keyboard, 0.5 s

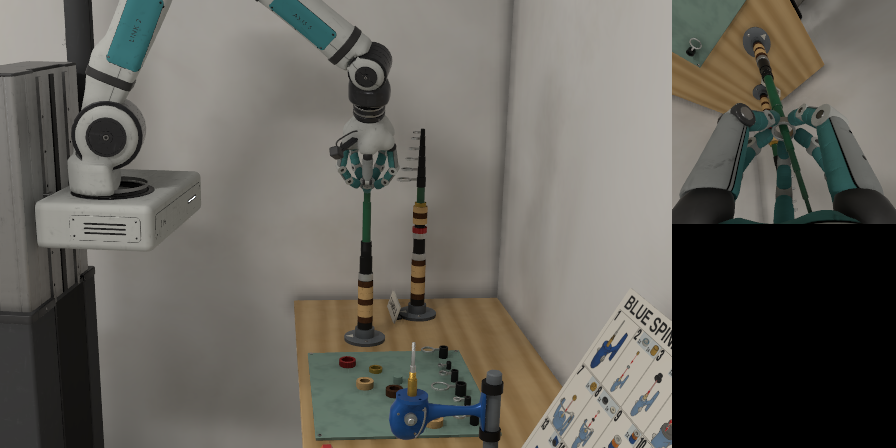R 65 351 1730, 1 90 43, 4 -43 90, 27, tips 0 -22 146, 21 -7 146, 12 16 146, -12 17 146, -21 -7 146. Camera 681, 0 25 97, 100 -1 0

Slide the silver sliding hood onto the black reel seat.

> f6 s3 i20 l1 x15
